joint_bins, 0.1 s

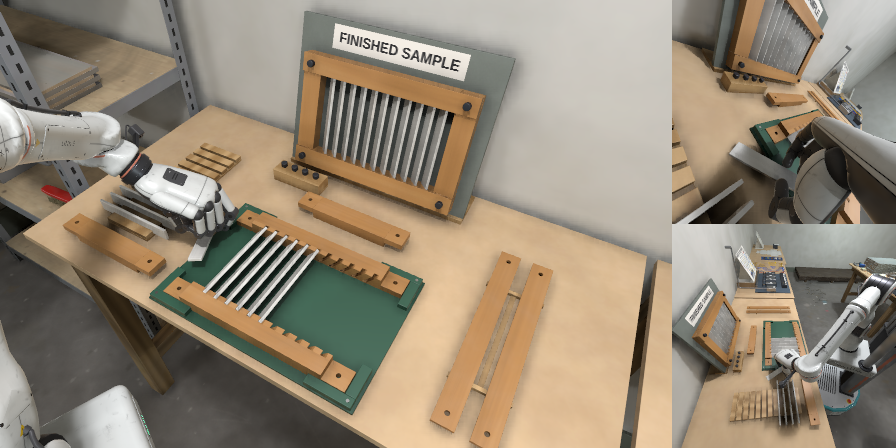R joints -62 25 101 -68 85 95, 442 396 19, 4 -9 -100, 79 -60 9, 10, tips 24 44 154, 25 87 156, 9 62 93, -14 58 83, -30 58 75. Torso joints 403. Base. Camera 283 -320 736, 40 58 -71, 82 -57 0

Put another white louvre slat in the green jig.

128 127 127 128 130 126 0 128 128 128 128 128 128 128 128 128 128 129 127 128 128 128 128 128 128 128
